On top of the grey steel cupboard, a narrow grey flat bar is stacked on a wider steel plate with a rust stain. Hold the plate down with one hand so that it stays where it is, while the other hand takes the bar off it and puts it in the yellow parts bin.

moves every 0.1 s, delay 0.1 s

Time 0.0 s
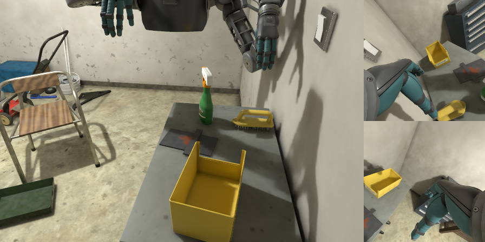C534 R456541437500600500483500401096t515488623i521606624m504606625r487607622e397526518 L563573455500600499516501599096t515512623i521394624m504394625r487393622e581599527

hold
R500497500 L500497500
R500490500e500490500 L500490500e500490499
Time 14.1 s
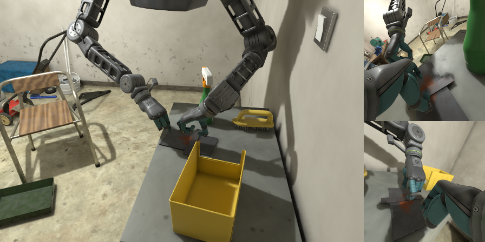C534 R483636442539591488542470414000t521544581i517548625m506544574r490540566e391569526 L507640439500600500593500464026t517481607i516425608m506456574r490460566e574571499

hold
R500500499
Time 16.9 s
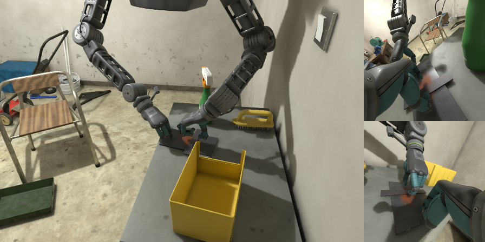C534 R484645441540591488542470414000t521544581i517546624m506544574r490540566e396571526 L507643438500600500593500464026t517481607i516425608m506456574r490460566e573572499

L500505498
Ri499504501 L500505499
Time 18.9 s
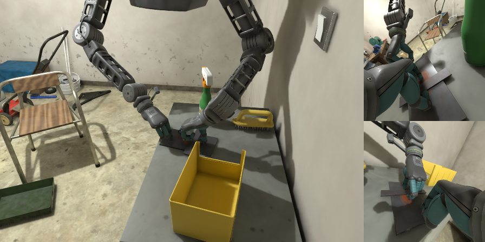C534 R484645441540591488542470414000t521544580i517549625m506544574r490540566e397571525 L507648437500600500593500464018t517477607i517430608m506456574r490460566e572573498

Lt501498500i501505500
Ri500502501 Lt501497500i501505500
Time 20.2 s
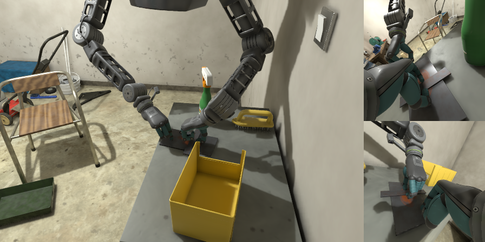C534 R484645441540591488542470414000t521544580i517549625m506544574r490540566e397571525 L507648437500600500593500464011t518472607i518436608m506456569r490460561e572573498

Ri500501500 Lt500493496i502510495m500500497r500499498
L500500500
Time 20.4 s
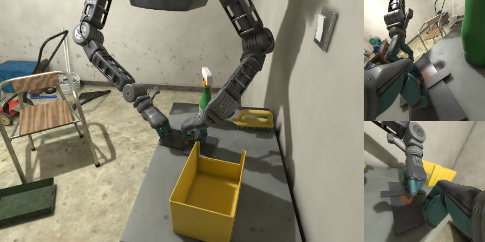C534 R484645441540591488542470414000t521544580i517548625m506544574r490540566e397571525 L507648437500600500593500464011t518472607i518437608m506456567r490460559e572573498

Ri500501500 L499498500i502511495m500500497r500499498
L499495499
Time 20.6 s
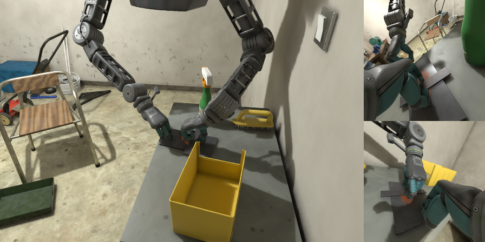C534 R484645441540591488542470414000t521544580i517548624m506544574r490540566e397571525 L507648437500600500593500464011t518472607i518436608m506456566r490459558e572573498

L498490498
R499503501 L497487497m500499499r500499499
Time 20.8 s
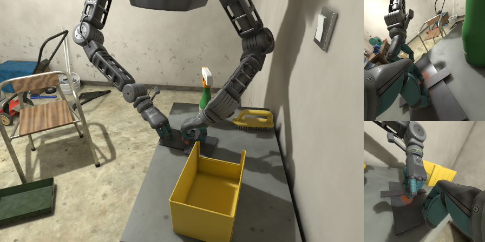C534 R484645441540591488542470414000t521544580i517547624m506544574r490540566e397571525 L507647437500600500593500464011t518472607i518437608m506456564r490459557e572573497

L495483495
Ri499502501 L494479493
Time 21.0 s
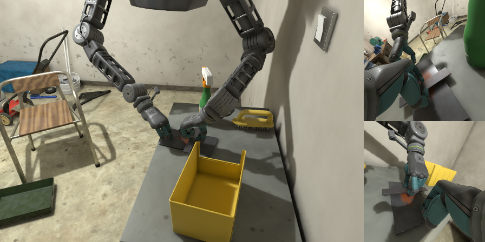C534 R484645441540591488542470414000t521544580i517547624m506544574r490540566e397571525 L506644437500600500593500464011t518472607i518437608m506456564r490458557e572572497

L492473489
Ri499503501 L490469484500500499500
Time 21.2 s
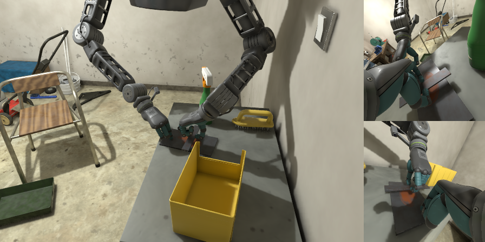C534 R484645441540591488542470414000t521544580i517547624m506544574r490540566e397571525 L505640435500600500593500464011t518472607i518437608m506455563r490458556e573572496

Ri499502501 L487465476499500498500
L487463468499499497500
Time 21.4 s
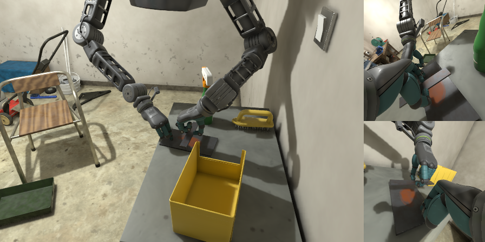C534 R484645441540591488542470414000t521544580i517548625m506544574r490540566e397571525 L503634433500600500593500464011t518472607i518437608m506455563r490458556e573572493

L487464462499499497500e489503464
Ri499500500 L489467458498499496500
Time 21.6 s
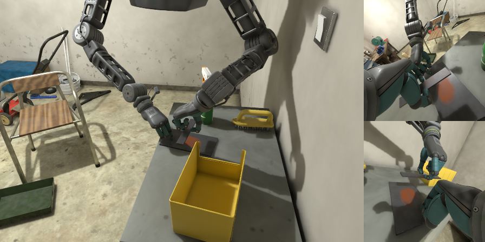C534 R484645441540591487542470414000t521544580i517549625m506544574r490540566e397571525 L500627426502600499593498464011t518472607i518437608m506455563r490458556e572572487

L491472454498499496500
R499503501 L496476451498499495500
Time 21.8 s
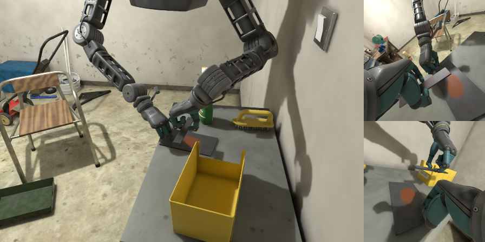C534 R484645441540591487542470414000t521544580i517549625m506544574r490540566e397571525 L498620418505600498593495465011t518472607i518437608m506455563r490458556e569572479

L501479449498499495500
L505481449498499494500
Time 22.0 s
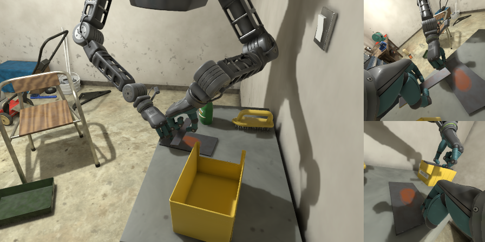C534 R484645441540591487542470414000t521544580i517548625m506544574r490540566e397571526 L497615408508600497594492466011t518472607i518437608m506455563r490458556e567571470

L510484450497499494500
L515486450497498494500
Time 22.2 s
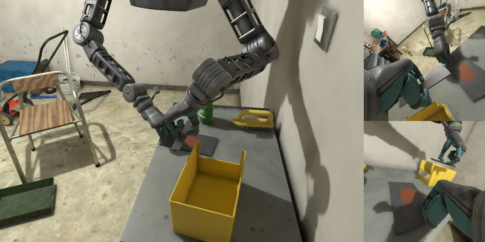C534 R484645441540591488542470414000t521544580i517549625m506544574r490540566e397571526 L498611398512599496593488466011t518472607i518437608m506455563r490458556e564569461

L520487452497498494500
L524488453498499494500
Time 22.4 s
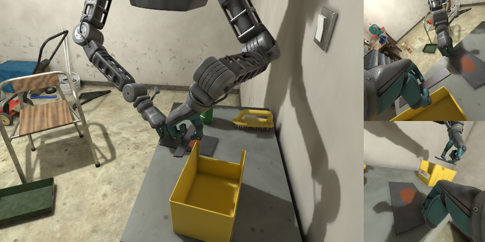C534 R484645441540591488542470414000t521544580i517549625m506544574r490540566e397571526 L501608388516599494593483468011t518472607i518437608m506455563r490458556e562566454

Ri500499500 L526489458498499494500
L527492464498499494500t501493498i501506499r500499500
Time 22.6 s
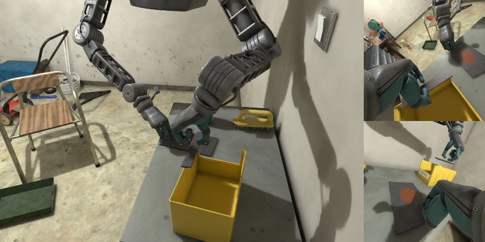C534 R484645441540591488542470414000t521544580i517549625m506544574r490540566e397571526 L506606378520598493593479469003t518468605i519444605m506455563r490458556e560563448

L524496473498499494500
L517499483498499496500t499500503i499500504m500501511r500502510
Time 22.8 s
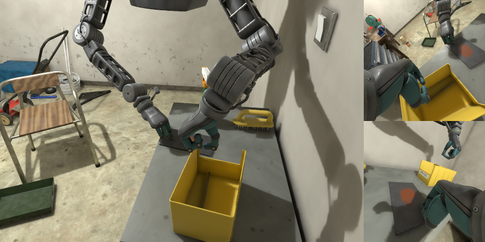C534 R484645441540591487542470414000t521544580i517548625m506544574r490540566e397571526 L512604371524597493592475470000t518464603i520448604m506455563r490458556e559559443

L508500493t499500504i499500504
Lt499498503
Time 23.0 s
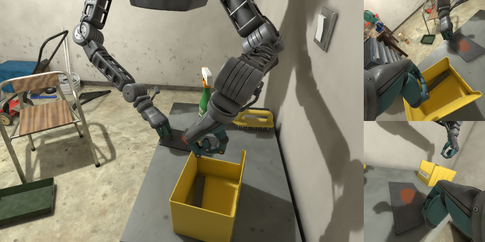C534 R484645441540591487542470414000t521544580i517548625m506544574r490540566e397571526 L516603367527596492591472471000t518462604i520448605m506456566r490458558e559557441

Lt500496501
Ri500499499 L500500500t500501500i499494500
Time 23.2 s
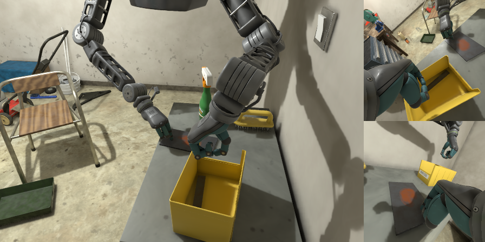C534 R484645441540591488542470414000t521544580i517549625m506544574r490540566e397571526 L516603366527596491591471471000t517462607i519448608m506457573r490460566e559557441

R499496501 L500498500t499514499i498483499
R499488501i500499500e495501505 L500496500t499518500i498480499
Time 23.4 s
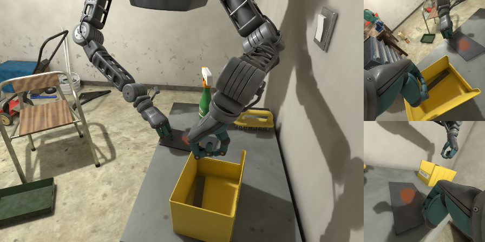C534 R484645441540591488542470414000t521544580i517549625m506544574r490540566e397571525 L516603366527596491591471471000t517461607i519447608m506456574r490460566e559557441

R500475500i500499500 L499492501
R501465501 L500489500t500508501
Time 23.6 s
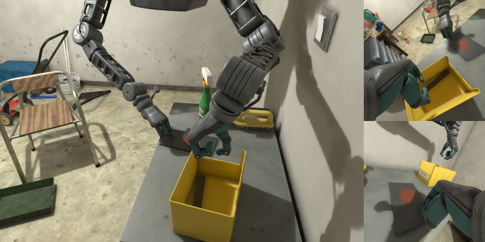C534 R484643441539591488542470414000t521544580i517548624m506544574r490540566e396571526 L516603366527596491591471471013t517472606i517433608m506456574r490460566e559557441

R500459500i500499500 L500488500t500503500
R499461500i500501500 L500489500
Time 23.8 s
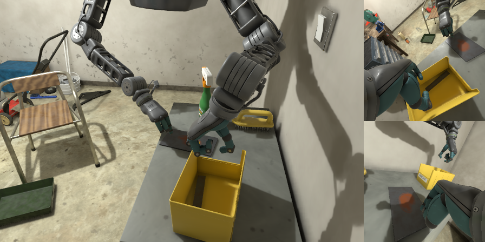C534 R484636442540591488542470414000t521544580i517547624m506544574r490540566e393570527 L516600366527596491591471471022t516479607i517427607m506456574r490460566e559556441

R500466500 L500490500
R501473500 L500492500
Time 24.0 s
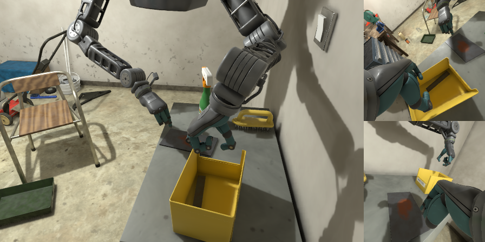C534 R484628442539591488542470414000t521544580i517547624m506544574r490540566e390569527 L516598366527596491591471471023t517480607i517427607m506456574r490460566e560556440

R501483500i500502501 L500495500
Ri500502501
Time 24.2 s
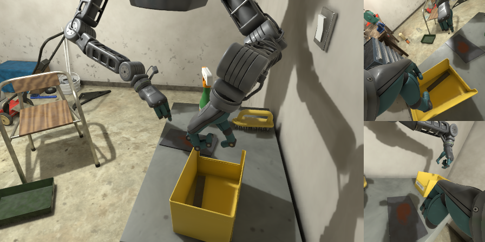C534 R484622442540591488542470414000t521544580i518546624m506544574r490540566e388567527 L516596366527596491591471471023t516480607i517427607m506456574r490460566e560555440

hold
hold
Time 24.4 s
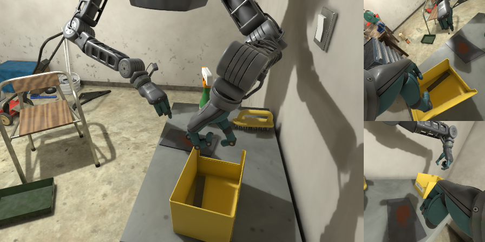C534 R484620442540591488542470414000t521544580i518547624m506544574r490540566e387567526 L516596366527596491591471471023t516480607i517427607m506456574r490460566e560555440

hold
hold
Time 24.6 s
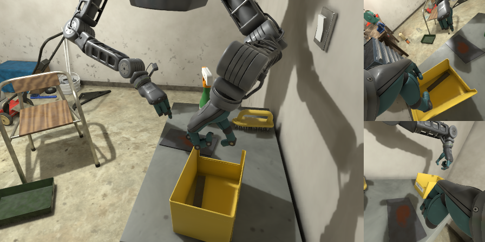C534 R484620442540591488542470414000t521544580i518548625m506544574r490540566e387567526 L516596366527596491591471471023t516480607i517427607m506456574r490460566e560555440

hold
hold
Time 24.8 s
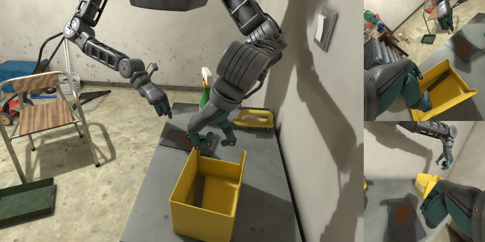C534 R484620442540591488542470414000t521544580i518548625m506544574r490540566e387567526 L516596366527596491591471471023t516480607i517427607m506456574r490460566e560555440

hold
hold
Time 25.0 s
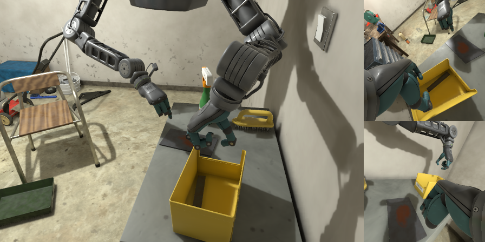C534 R484620442540591488542470414000t521544580i518548625m506544574r490540566e387567526 L516596366527596491591471471023t516480607i517427607m506456574r490460566e560555440

hold
hold
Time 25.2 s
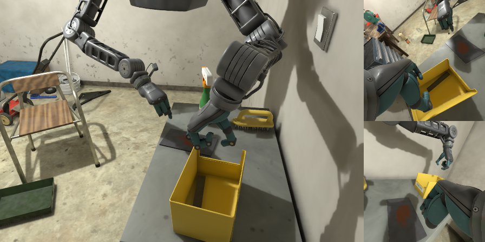C534 R484620442540591488542470414000t521544580i518548625m506544574r490540566e388567526 L516596366527596491591471471023t516480607i517427607m506456574r490460566e560555440

done
